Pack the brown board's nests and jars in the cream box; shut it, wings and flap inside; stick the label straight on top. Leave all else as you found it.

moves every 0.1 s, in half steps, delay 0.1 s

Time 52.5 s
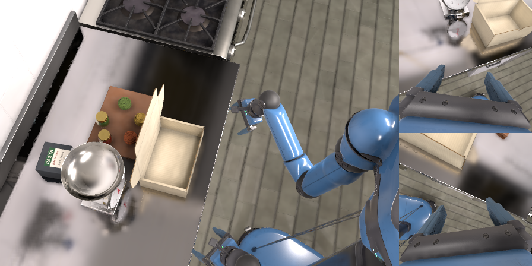C564 R554865442464592512467475591094e612835369 L523863324449573545568502573094e616836252

hold
B500499501
B499497502
B497494504
B496491506
B495489508
B494486511
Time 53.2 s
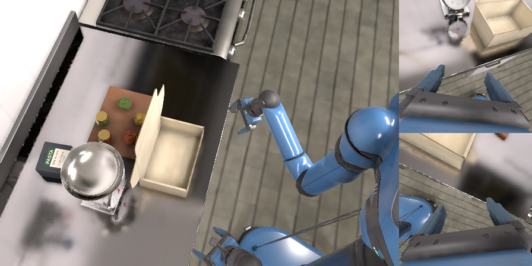C564 R553865444463592512466475591094e612835372 L524863325449573545567501575094e619836255

B493483513
B492480514
B490478516
B489475518
B489472520
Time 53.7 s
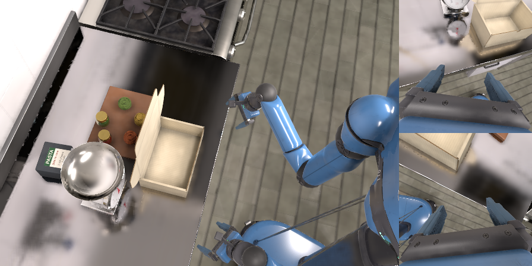C564 R550865450463592509461475588094e614835383 L528863330446573542562501578094e627836266

B488470522
B487468523
B486466524
B486464526
B485463527
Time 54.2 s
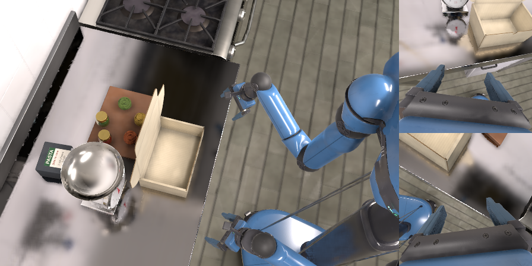C564 R545865460462592506453475585094e614835399 L533863338443573537555501583094e638836284

B484461528
B483460530
B483458531
B483457531
B483456532
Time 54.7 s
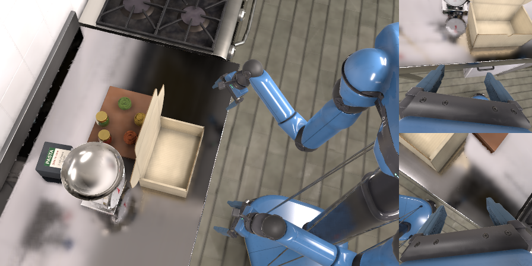C564 R538865471462592502444475579094e613835419 L540863349439573530545501589094e651836307

B482455532
B482454533
B482454533
B481454533
B481454533
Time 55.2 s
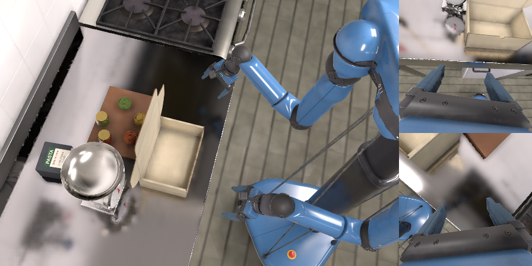C564 R527865483462592497434475571094e609835441 L545863362436573522534502594094e661836335

B482454534
B482455533
B482455532
B482456532
B483457532
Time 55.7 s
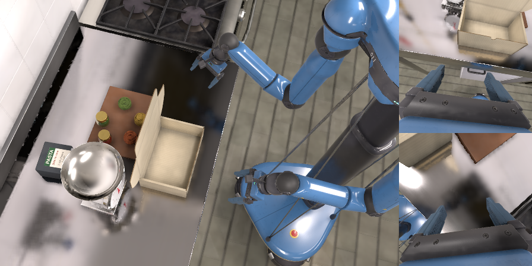C564 R515865494463592491425475561094e603835462 L549863377433573512520502598094e667836364

B483458531
B483458530
B483460529
B485462527
B485464526
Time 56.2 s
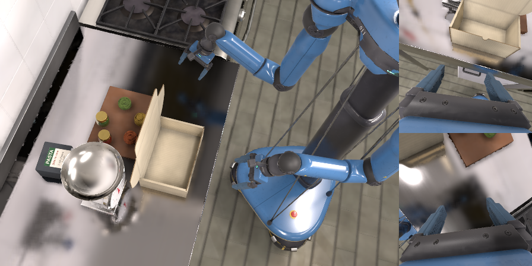C564 R504865502464592487419475553094e594835480 L551863389432573505510502600094e670836390

B486465525
B487467524
B488470522
B488472520
B489474519
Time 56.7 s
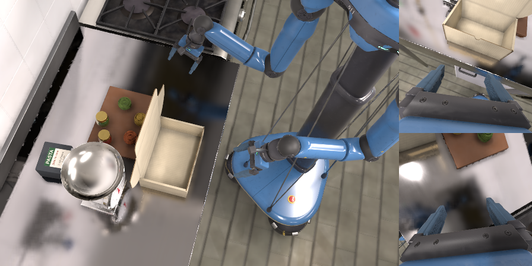C564 R494865508465592484414475544094e586835494 L551863400432573499500502600094e669836411

B490477517
B491480515
L501500498 B493482513
B494484511
B495487509
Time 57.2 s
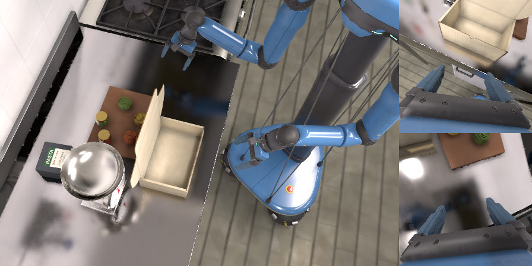C564 R488865510466592482412475540094e581835502 L551863406432573495494502600094e668836423

B495491507
B497494505
B498496503
hold
hold
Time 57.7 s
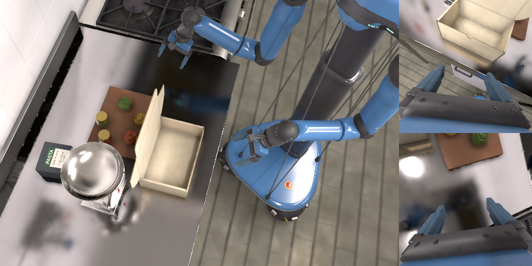C564 R486865511466592481411475538094e579835504 L551863408432573494492502600094e668836427

hold
hold
hold
R491490488495498502500 L501500503498506499500
R482480472489496507500 L503500503494514500500
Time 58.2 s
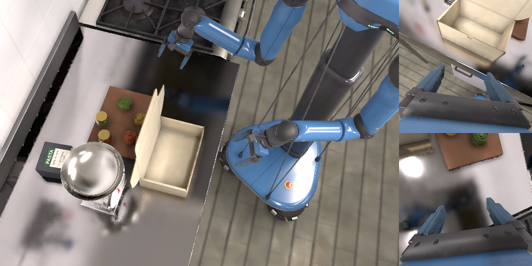C564 R486865511466592481411475538094e579835504 L551863408432573494493502600094e668836427

R472472460486494510500 L505500504492520499500
R466466454481492510486 L507500505490524498500
R463462448480492510500 L508502507487528500500
R463462448480492510482 L510504512487530500494
R467468456480494508500 L513504524492522499500
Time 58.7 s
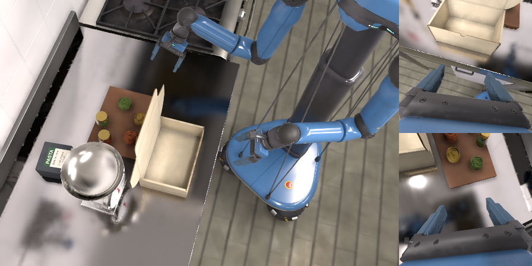C564 R477856498460585464411473536079e573835505 L553864410432574502515512598094e669836428

R474472465483498507500 L513506534498510499482
R480478472485500505500 L514510539503498499500
R487484478490498503500 L515512535507488498500
R493490489495498502500 L512508526509486499500
R497496497497500501500 L509504516508490501500
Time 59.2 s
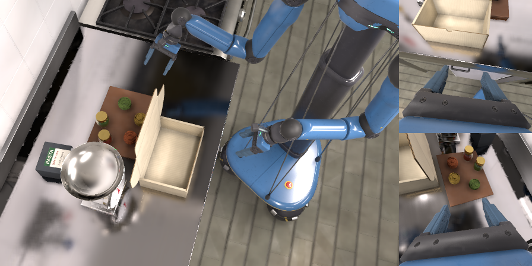C564 R471850490458577453411474537076e569834505 L557866419433574504517510598076e674835428

L505502508
L501502503502498501500
L500500500
hold
R502500501
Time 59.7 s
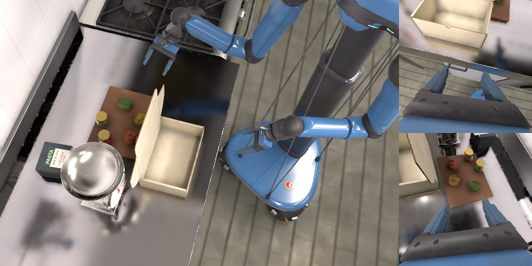C564 R470849490457577452411474538076e569834505 L558867420433574504513508599076e676835428

R502506501e500508500 L500506500e498508499
R500518500e500520500 L500518500e498520499
R500532500e500532500 L500532500e498532499
R500542500e500538500 L500542500e500538500
R500552500e504542499 L500550500e500540500
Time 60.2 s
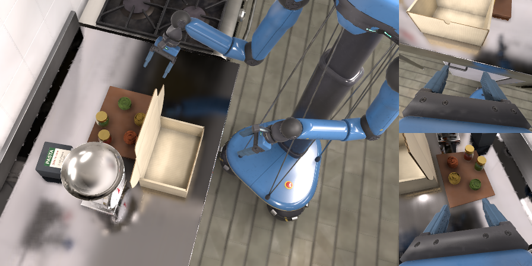C564 R471856490457577452411474538076e569840505 L558874420433574504513508599076e676841428

R500550500e503542499 L500550500e500540500
R500542500e500540500 L500542500e500540500
R500538500e500540500 L502538501e500540500
R502538501e500540500 L502538501e500540500
R502538501e500540500 L500538500e498540499
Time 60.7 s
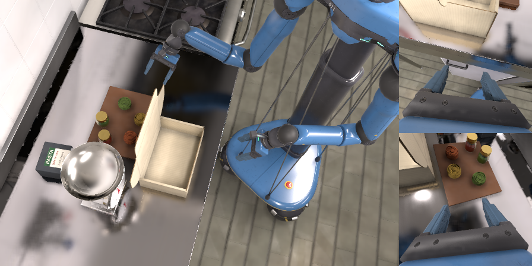C564 R471869490457577452411474538076e570852505 L558886420433574504513508599076e676853428

R500536500e500540500 L500538500e498540499
R500538500e500540500 L500538500e498540499
R500538500e500540500 L500538500e498540499
R500540500e500540500 L500540500e498540499
R500538500e500540500 L500538500e500540500
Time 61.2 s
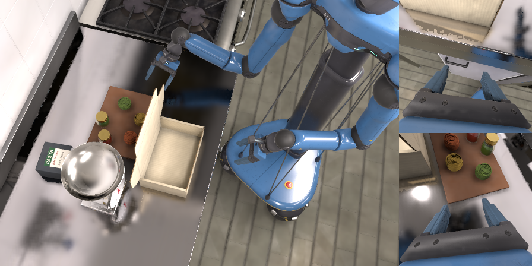C564 R471880490457577452411474538076e570863505 L558897420433574504513508599076e676864428

R500532500e497540501 L500530500e498540499
R500518500e496532501 L500518500e498534499
R500506500
hold
hold
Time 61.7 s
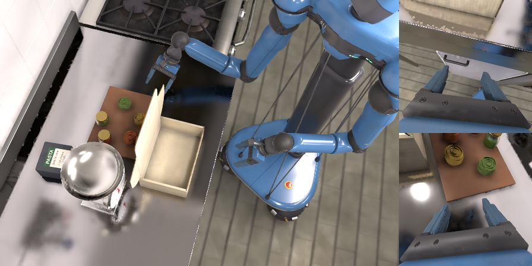C564 R470885490457577452411474538076e569869505 L558902420433574504513508599076e676870428

hold
hold
R492492480498496499500
R483484460497490497500
R473478439495484496500
R466474424491480495500
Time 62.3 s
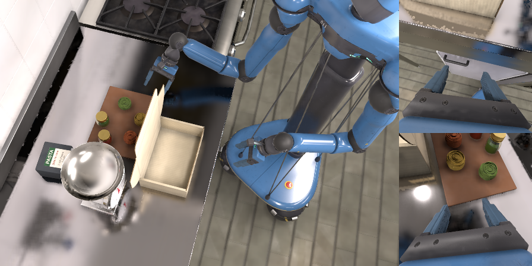C564 R468882484461577449409476533076e562868505 L558902420433574504513508599076e676870428

R462472412488478493500
R461474407488478491500
R462478405486476491500
R463482404484474492500
R462482405484476492500
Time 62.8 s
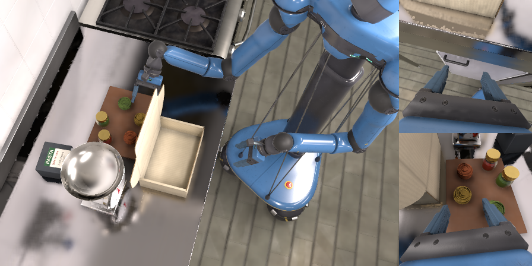C564 R457876459480572434402486515076e542859500 L558902420433574504513508599076e676870428

R462482412484480490500
R467484426488488487500
R474488442491496484500
R483502458493500489500
R491514471498502495500 L502500501
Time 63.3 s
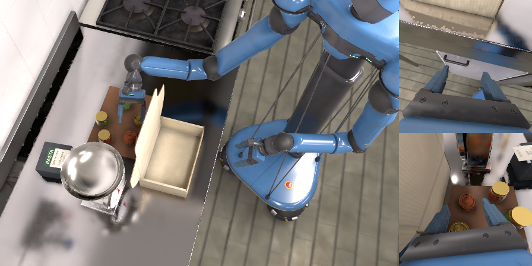C564 R448872438497565424400499503076e527848493 L558902420433574504513508599076e676870428

R498510489
R501502498
hold
hold
R500516494
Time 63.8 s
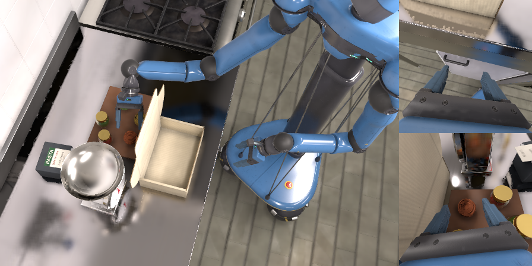C564 R448874435497565424400500504076e527848493 L558902420433574504513508599076e676870428

R501534485498500499497
R501546479
R500548477
R501540479
R500530483499500502497
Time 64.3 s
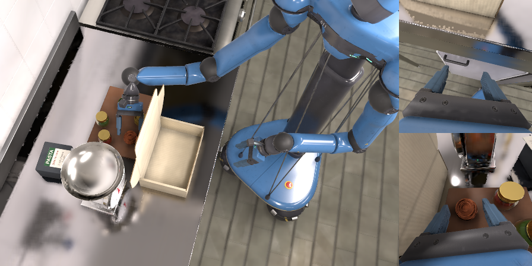C564 R448885430498564423400501504073e528848490 L558902420433574504513508599076e676870428

R500516489
R501504496502500501497
hold
R501500503500500500497
hold
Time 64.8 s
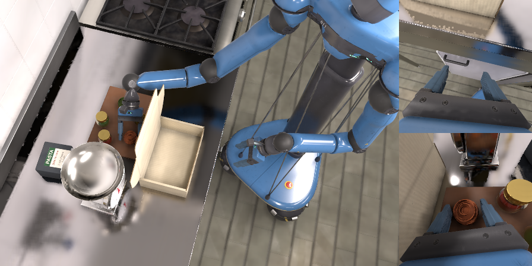C564 R448888428497564423400500503065e528848490 L558902420433574504513508599076e676870428

R500500500500500500497
hold
R500498500500500500497
hold
R500498500500500500497
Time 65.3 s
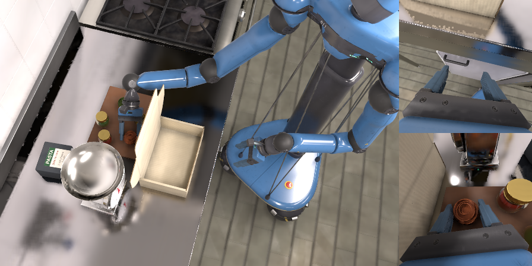C564 R448888429497564423400500503059e528848490 L558902420433574504513508599076e676870428

hold
R500500500500500500497
hold
R500496500
R500484500
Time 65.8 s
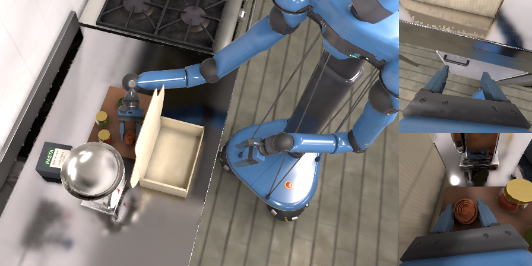C564 R448888429497564423400500503054e527848490 L558902420433574504513508599076e676870428

R500470500500500500497
R502468501500500500496
R502472501500500500508
R500484500
R500494500500500500508
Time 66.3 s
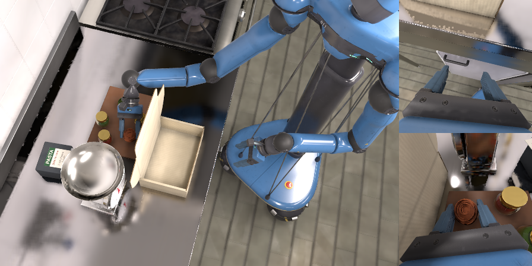C564 R448881429497564423400500504052e527848490 L558902420433574504513508599076e676870428

hold
hold
R500500500500500500508
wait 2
R500476500497502501500
R498450499496504501500
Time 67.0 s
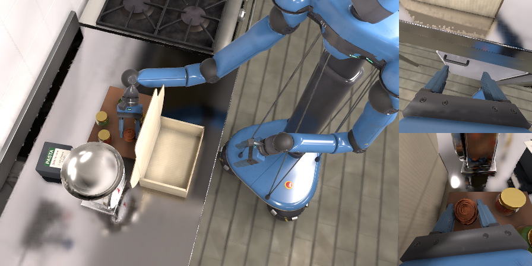C564 R448880429497564423400500504052e528848490 L558902420433574504513508599076e676870428

R494428498492508499500
R493410495487510500500
R493398495487512502500
R493394495487514502500
R493392495484516503500
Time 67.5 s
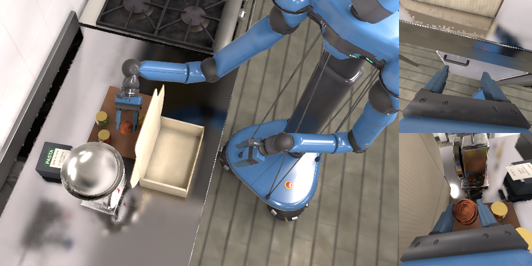C564 R446854428488556418401500515053e527848490 L558902420433574504513508599076e676870428

R493392495484516503500
R494390494484514503500
R495390492484514503500
R497390490485516505500
R502392490485516505500
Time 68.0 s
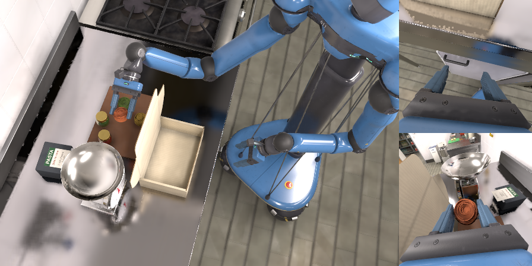C564 R444826426475544414404500528053e524845489 L558902420433574504513508599076e676870428

R509392486485516505500
R517396483488516504500
R533406474490516505500
R552422463490514505500
R570450453492508504500
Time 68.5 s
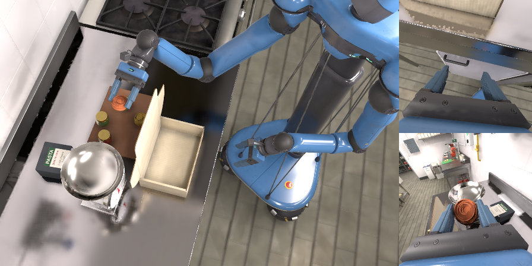C564 R452797420458531415410500544053e523842483 L558902420433574504513508599076e676870428

R583478447495502502500
R587502446
R589522449500498500500
R583540453502496501500
R575556457504494499500
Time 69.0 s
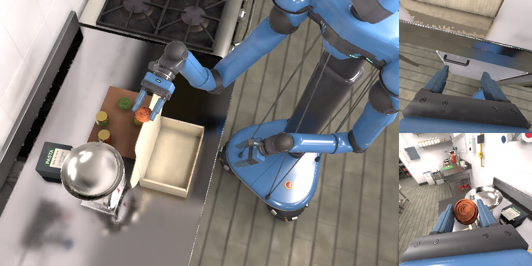C564 R473797406457529414410500544053e536850475 L558902420433574504513508599076e676870428

R560574462508494496500
R546590468510496495500
R528600476511496493500
R514604484513498492500
R503608491515498493500
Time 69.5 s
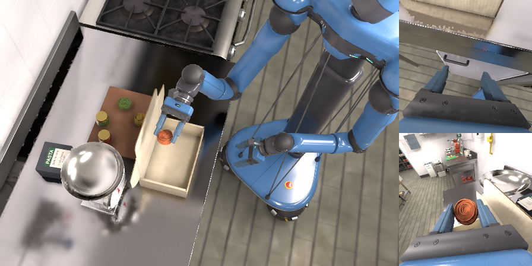C564 R486821397462538416409500541053e552860477 L558902420433574504513508599076e676870428

R496608494515500495500
R491608497515500493500
R487606500515500493500
R484606503515500495500
R482606504515500495500
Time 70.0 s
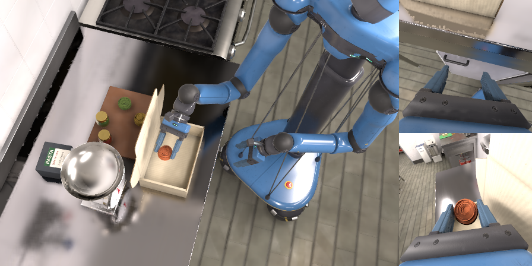C564 R484851396466552422408500540053e559864482 L558902420433574504513508599076e676870428

R482606504515500493500
R482606504513500494500
R486602503510500495500
R490592503508502496500
R495570502504502499500
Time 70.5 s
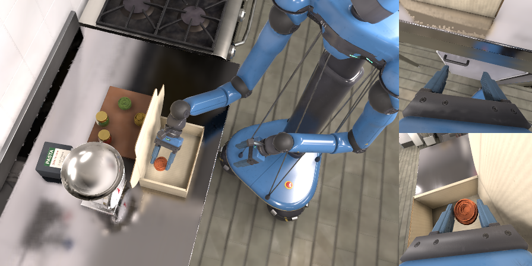C564 R479881397469563429408500540053e560865483 L558902420433574504513508599076e676870428

R499546502502500501512
R502522501
hold
hold
hold
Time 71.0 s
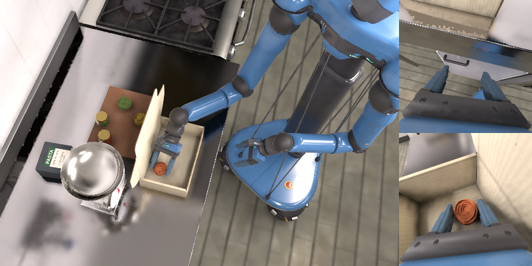C564 R479890397469564430408500540065e561865484 L558902420433574504513508599076e676870428

hold
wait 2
R509480522
R522460546
R535450563503500499500
R546444574
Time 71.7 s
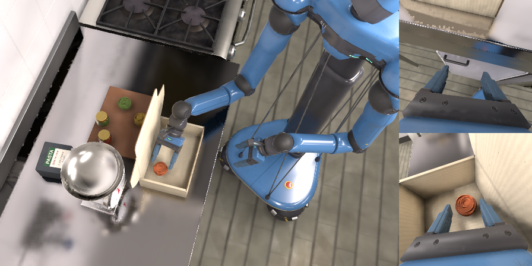C564 R483882406469565430409500540065e566868488 L558902420433574504514507599076e676870428

R550444580504500499500
R550448580507500498500
R549452583507498498500
R545456588506496500500
R539464593508494503500
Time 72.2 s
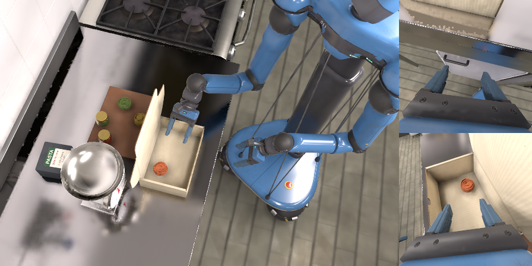C564 R497868429469568433408498540065e576870497 L558902420433574504514507599076e676870428

R532472599509492505500
R518482604509490510500
R502494605509488512503
R479506601509488512500
R455514594509488510504
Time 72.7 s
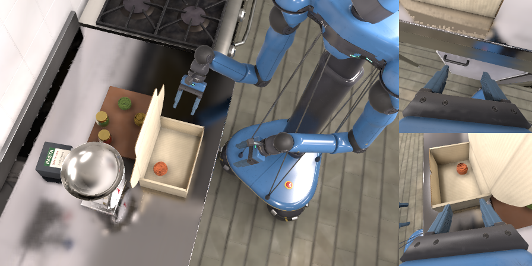C564 R499864457469570436406486530065e581871501 L558902420433574504514507599076e676870428

R432516577506492506500
R411514559505498504507
R399510538503502499500
R394508521499506496500
R392504506500510494500
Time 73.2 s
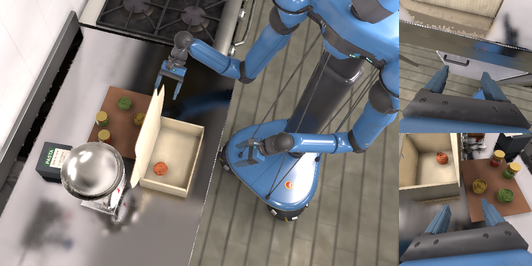C564 R472868472469571437406485529072e562867504 L558902420433574504513508599076e676870428

R390502492500514494504
R392502482498514493500
R394504477499514491500
R394502468501516492500
R395502462501516492500
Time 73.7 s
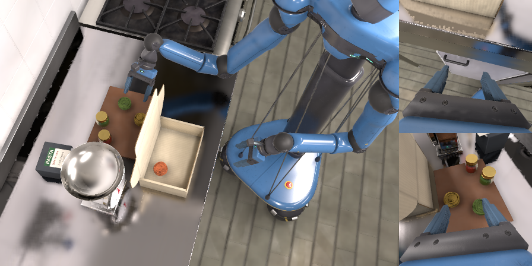C564 R443869466467574441409493541076e538857502 L558902420433574504513508599076e676870428

R400504460501516492500
R405504457501516492500
R421506461500516494500
R438508467499512496500
R456512474499508496500
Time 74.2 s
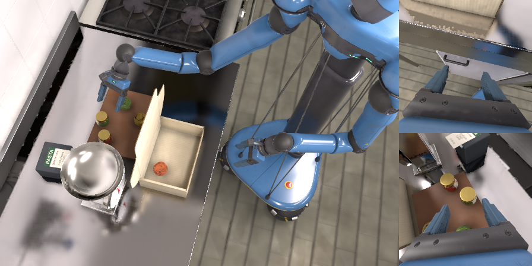C564 R422871456466576445414499551076e520842496 L558902420433574504513508599076e676870428

R473516482
R487512489
R497502497
hold
R502500501500502500500
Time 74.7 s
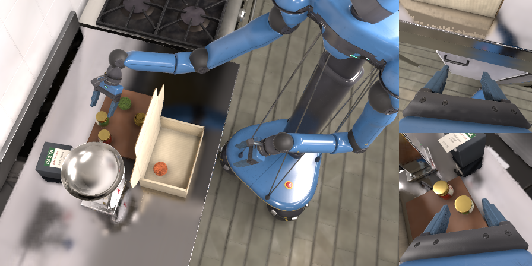C564 R418874454466577445415500553076e517838494 L558902420433574504513508599076e676870428

hold
hold
R498514493
R497532484500500500495
R495544479
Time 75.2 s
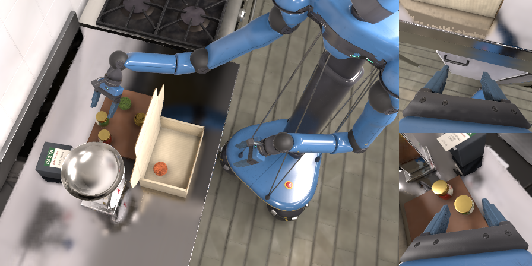C564 R418877452466577445416500554076e517838494 L558902420433574504513508599076e676870428

R494548476
R494544481
R494532487501500503495
R496516494
hold
